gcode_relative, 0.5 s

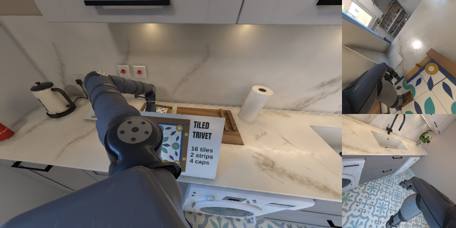R 425 -438 278, 0 0 -100, 100 0 0, 96, tips 15 -12 123, 21 106 124, 4 106 125, -13 107 122, -28 104 102. L 178 595 31, 17 -12 -98, 60 80 0, 28, tips 15 -17 124, 14 -75 125, 6 -45 63, -10 -43 56, -22 -42 51. Base. Head 66 43. Camera 84 76 599, 30 67 -68, 91 -41 0

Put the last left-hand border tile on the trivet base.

T2 G91 G1 X0.8 Y-1.8 Z6.0 A5.7 B-4.0 C-0.2 S34.1
T2 M100 (thumb) -0.1 18.5 2.6
T2 M100 (index) -1.9 -17.6 2.6
